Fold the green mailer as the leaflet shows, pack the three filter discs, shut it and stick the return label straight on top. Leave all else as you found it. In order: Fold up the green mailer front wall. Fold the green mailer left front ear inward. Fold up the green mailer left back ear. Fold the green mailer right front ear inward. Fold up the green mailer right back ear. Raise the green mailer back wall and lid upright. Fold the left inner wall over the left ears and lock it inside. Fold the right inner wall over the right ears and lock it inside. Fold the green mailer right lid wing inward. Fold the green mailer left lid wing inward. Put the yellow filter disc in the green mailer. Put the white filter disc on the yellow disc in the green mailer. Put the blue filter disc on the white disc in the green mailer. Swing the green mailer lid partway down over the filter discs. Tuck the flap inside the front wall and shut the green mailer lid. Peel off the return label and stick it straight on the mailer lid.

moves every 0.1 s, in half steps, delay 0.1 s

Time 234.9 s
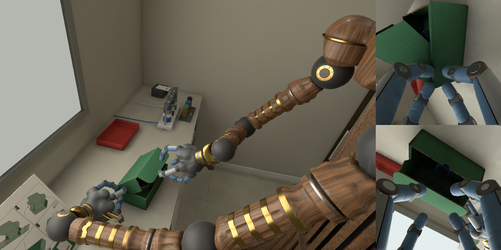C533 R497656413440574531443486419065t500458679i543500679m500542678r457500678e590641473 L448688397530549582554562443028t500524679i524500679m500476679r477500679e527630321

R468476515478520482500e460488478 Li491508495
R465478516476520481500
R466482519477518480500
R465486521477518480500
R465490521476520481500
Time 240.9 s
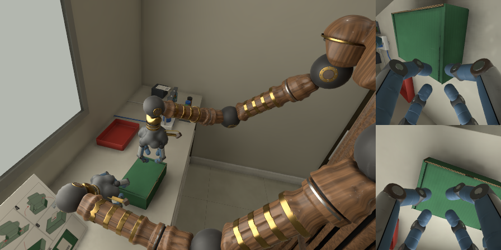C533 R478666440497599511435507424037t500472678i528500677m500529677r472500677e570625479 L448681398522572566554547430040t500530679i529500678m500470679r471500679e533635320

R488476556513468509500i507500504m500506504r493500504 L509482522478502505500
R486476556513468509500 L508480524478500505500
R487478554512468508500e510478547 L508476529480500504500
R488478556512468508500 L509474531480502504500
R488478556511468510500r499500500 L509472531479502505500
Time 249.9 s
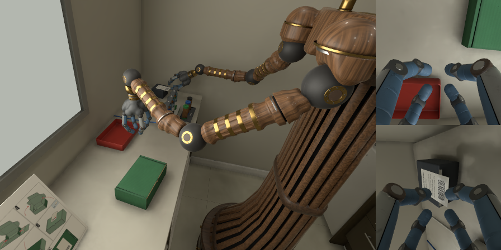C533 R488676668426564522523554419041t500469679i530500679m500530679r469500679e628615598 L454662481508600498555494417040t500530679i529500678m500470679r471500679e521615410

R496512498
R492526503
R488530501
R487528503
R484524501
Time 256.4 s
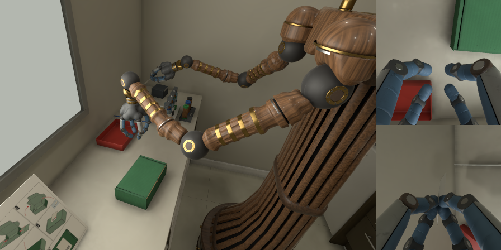C533 R455642609421556524518558421001t500489678i511501678m499510679r489500679e614620592 L454662470508600498554494416040t500530679i529500678m500470679r471500679e523618404

R496498391501500503500t500508495 L503500470500502500500
R499500390501500503500t500507496i488499493m498487492r513503492 L502498470
R502500392501500503500 L503498470
R507500392501500503500 L503498472e497498483
R511502392501500503500 L503500472500502500500e495496478
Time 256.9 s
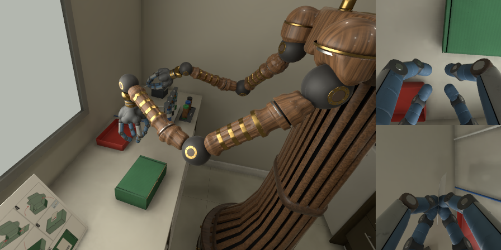C533 R454642577420554525516560421001t500489678i511500679m499510679r489499679e610632578 L454662462508600498553494415040t500530679i529500678m500470679r471500679e524621398

R514504391501500503500t500508495i487500492m498486492r514503492 L503498472e494496477
R517504393501500503500t500507496i488500493 L503498470e495496478
R522506393501498503500m498487492r513504492 L503498470e495494478
R524506393501500503500 L503498470e495494478
R525506394501500503500 L503500472500502500500e495496479
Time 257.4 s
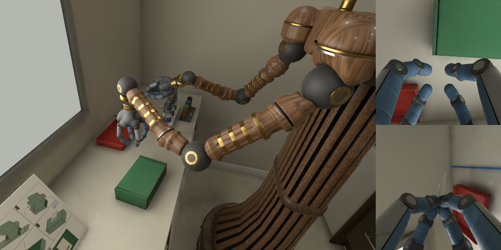C533 R458644548418552525515560422001t500489678i511501679m499510679r489500679e609641563 L454662455508600498552494415040t500530679i529500678m500470679r471500679e525621390

R527508395503500504500t500508495i487499492m498486491r514504491 L503500472e496496480
R529510396502500505500t500507496i488499493m498487492r513504492 L503498472e496496480
R529510396t500508495i486499491m498485491r515504491 L503498472500502500500e496494480
R530512399501500503500t500507496i488499493m498487493r513504493 L503498470e497496479
R531512397502500505500 L503498472e498496481
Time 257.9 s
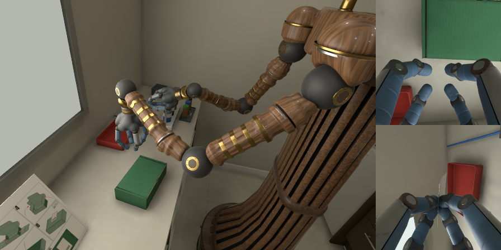C533 R464646522417549525513562422001t500489678i511501678m499510679r489500678e610648550 L454662448508600498551494414040t500530679i529500678m500470679r471500679e525621385

R533514398502500505500 L503498472e498496481
R533516398502500505500 L503498472501502498500e498494481
R533518398502500505500 L503498472e498496481
R533520401502500505500 L503498475e498496481
R533520401502500505500 L503498475500502500500e500496482
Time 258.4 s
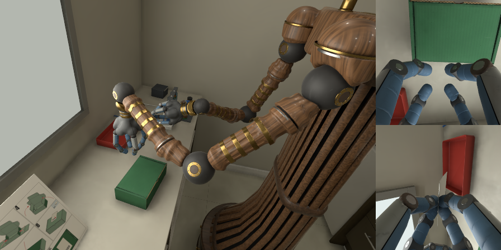C533 R473651491414544526510564423001t500489678i511501678m499510679r489500679e613654531 L454662440509600498550494414040t500530679i529500678m500470679r471500679e526621377

R533520402502500505500 L502498474e500496482
R533522401501500507500 L503498475e500496482
R531520406501500507500 L503498475e500496482
R523514427 L503498479
R516512450501498503500i487499492m497485491r515504491e509502460 L504498488
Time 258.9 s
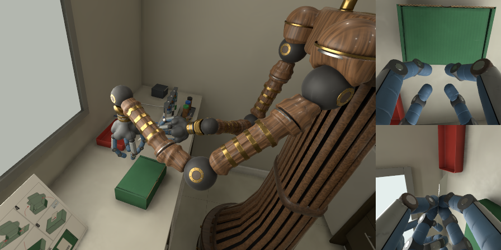C533 R480656466412539527506565424001t500489678i511501678m499510679r489500679e619657511 L454662433508600498549494413040t500530679i529500678m500470679r471500679e527621372

R511512463e482496500 L502498492497502501500
R509508469500500504500i488499493m497486492r514504492 L501498494
R511508465 L504498493
R511508456501500503500 L504498488
R507510445501500503500 L504498487e499496488
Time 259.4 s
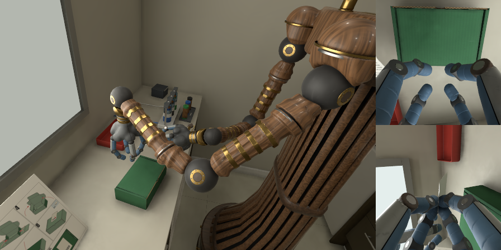C533 R482659456411537527505566425001t500489678i511501678m499510679r489500679e615656512 L454662431508600497548494413040t500530679i529500678m500470679r471500679e527621371

R504512442501500503500 L503498486e498494486
R502512441501500503500i487499492m497485491r515504491 L503498486
R498514437501498503500t500506497i488499493m497486492r514504492 L503498486501502498500
R493514434501498503500 L503498484
R487514431500500504500t500507496i487500492m497485491r515504491 L504496482
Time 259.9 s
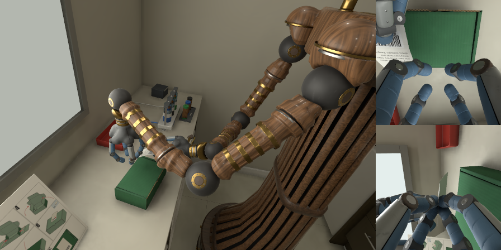C533 R481663437410533528502567426001t500489678i511500678m499510679r489500679e593650510 L454662426509600498548494412040t500530679i529500678m500470679r471500679e528621367

R482516424 L504498482e502496483
R482514424501498503500t500508495i485500491m497484490r516505490 L504498482499502502500
R490506453t500510495i484499490m497482489r518505489 L502498487
Rt500510494i483499489m497481488r519505488 L504498497500500500500
R503498504t500508495i486499491m497484490r516505490
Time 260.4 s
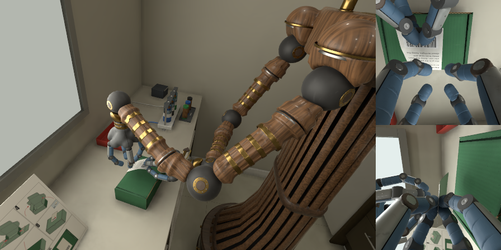C533 R477666422409531528500568427001t500489678i511501678m499510679r489500679e580644500 L455662421508600498547494412040t500530679i529500678m500470679r471500679e529621364

Rt500506497i488499493m497486492r514505492
hold
hold
R504500502 L500498500
R504500506
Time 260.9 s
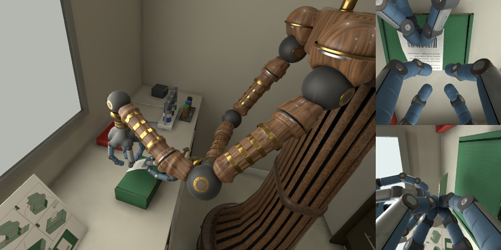C533 R477666423409531527501568426001t500489679i511501678m499510679r489500679e580644500 L455662422508600498547494412040t500530679i529500678m500470679r471500679e529621364

hold
hold
hold
L502498501
R502502501
R504518500502502496500
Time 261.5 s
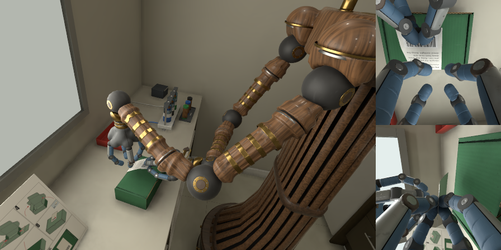C533 R477666423409531527501568426001t500489679i511501678m499510679r489500679e581644501 L454662422508600497547494412040t500530679i529500678m500470679r471500679e529621364

R506530501501502494500
R509534500498500490500
R509534500496500485500
R509532500494500477500
R506530501492500471500
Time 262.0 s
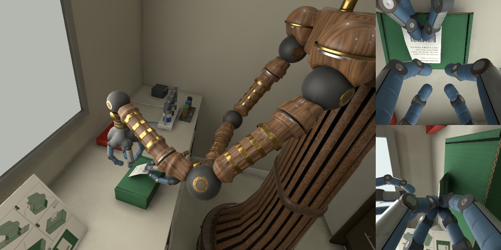C533 R478675423413540528507566426001t500489679i511501678m499510679r489500679e581645499 L454662422508600498547494412040t500530679i529500678m500470679r471500679e529621364

R506524501491500469500
R504516502490500466500t501507496i487499492m496485491r515505491
R501508503488500465500t500508495i485499491m496483489r517505489
R499504502491500469500t500509494i483499490m496481488r519505488 L506502505499500497500
R500500500495500482500i483499489 L516518517495500487500e477476506
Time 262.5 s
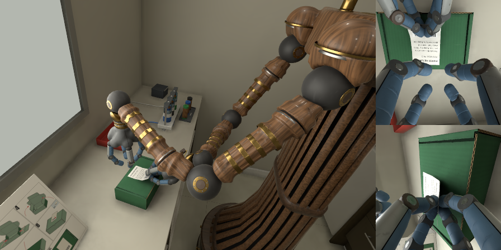C533 R479682423427564523524556420001t500489678i511501678m499510679r489500679e579643499 L454662422508600498547494412040t500530679i529500678m500470679r471500679e529621364

Rt501507496i486499492m496484491r516505491 L522532527494500477500e464464514
Rt501505497i488499493m497486492r514505492 L526542528493500474500e463468524
R503498504 L527548527494502477500e473478527
L524554514496502485500e482482509
L522554504499500493500e491486491
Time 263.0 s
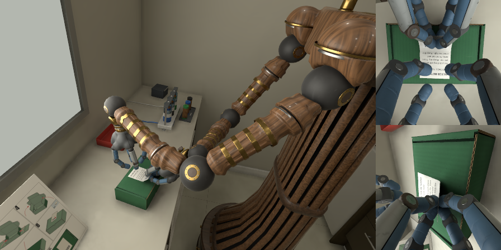C533 R479682423433570522528552419001t500489678i511501678m499510679r489500679e577642498 L461673428528596491543479412040t500530679i529500678m500470679r471500679e522614368

L514538498e495490488
L509524500e496492494
L506518501e496492496
Rt500508496 L504514500e495494497
Rt500506497 L504508500i501500501e496496500
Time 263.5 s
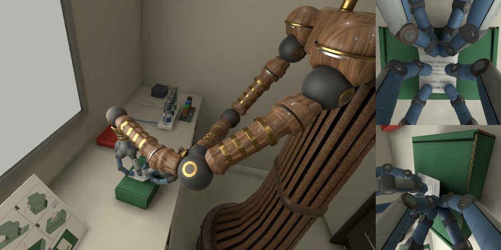C533 R479682422432570522528552419002t500489678i511500678m499510679r489500679e577642498 L463682428530595491543478413039t500530679i529500678m501471678r471501678e521613366

Lr498499501
Lm498498501r497499502
Lm497498502
Lr496498502
Lr496498503
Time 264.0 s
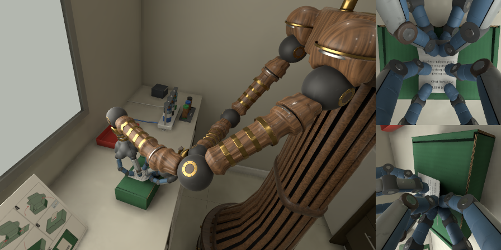C533 R479682422432570522528552419001t500489678i511501678m499510679r489500679e577642498 L463682428529595492544479413038t500530679i530500679m501472678r472501678e521612365

Lm497497502r496498503
R501498503 Lr495498503
Lm496496502
Lr494498503
Lr494497503
Rt500505497i489500494m497487493r513504493 Lm496496502r493497503
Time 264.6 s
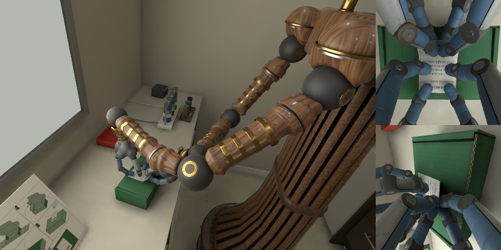C533 R479682423432570522528552419001t500489678i511501678m499510679r489500679e577642498 L463682428529595492544479412038t500530679i530500679m501471678r472501678e521612365

R503498504t500502499i495500498m499494497r506502497 Lm495495502
Rt500499500i501500500m500501500r499500500
R504498502t500499500 Lr492497503
Rt500498499i502500499m500501499r499500499
Ri502500499m500502499r498500499 Lm495495502
Rt500497500i503500500m500504500r497500500
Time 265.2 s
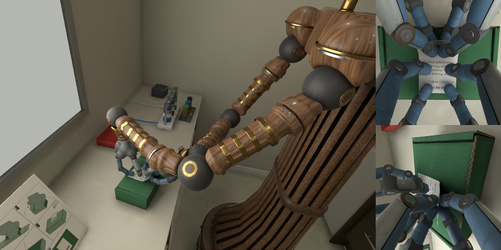C533 R479682423432570522528552419006t500487678i513501679m499512679r487500679e577642498 L463682428529595491544479412038t500530679i530500679m500471678r471500678e521612365

Rm500504500r496500500 Lr492497503
Rr498500500 Lm495494503r492497504
Rm499504501
Lr491497504
R504500500
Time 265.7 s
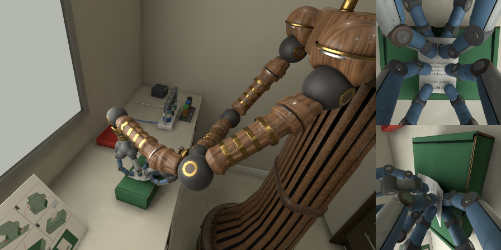C533 R480682423432570522528552419011t500484679i516501679m500514678r484500679e577642498 L463682428529595491544479412039t500530679i530500679m500471679r471500679e521612365

R508500497 Lm495493502
R510498498
R513498497m498503501
Lm496493503
Lm497493503r490497504
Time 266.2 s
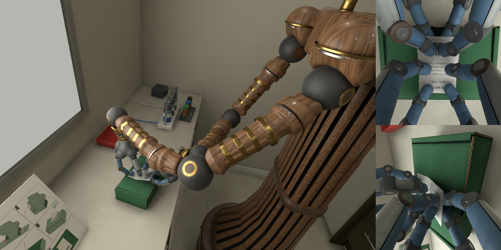C533 R480682423432570522528552419013t500484679i516501679m499517679r484500679e578643498 L463682428529595491543479413039t500530679i530500679m499471678r471500679e521612365

Ri500499500m501500500
Ri501499500m502499499
Rt500499500 Lm498493503
hold
Lr490497503
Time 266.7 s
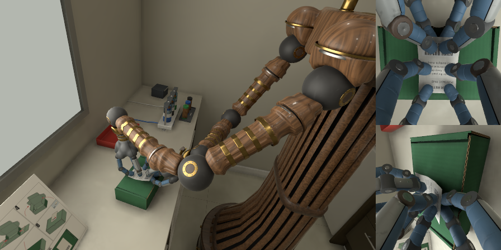C533 R481682422432570522528552419014t500484679i517500679m500517679r484500679e578643498 L463682427529595492544479413039t500530679i530500679m499470679r471500679e521612365

R507498499 Lm499493503r489497503
R520494496
R533490492
R546484487
R551482487e510504498 L506508501r490498504
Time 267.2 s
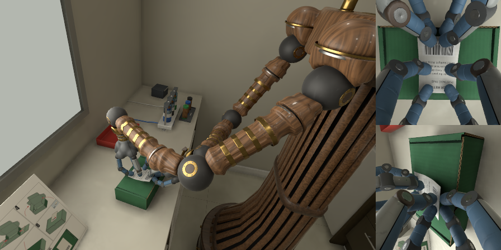C533 R486681421432570522528552419014t500483679i517500679m500517679r484500679e580644498 L463682428529595492544479413039t500530679i530500679m499470679r470500678e521612365

R543484490500500500500 L514508498m500493503e502500496
R533488492 L522508495e504498488
R530490493 L527510495m502494503e503498484
R532490494 L529512494r493501504e503498486
R533488492 L531512495m503495502r494502503e504498487
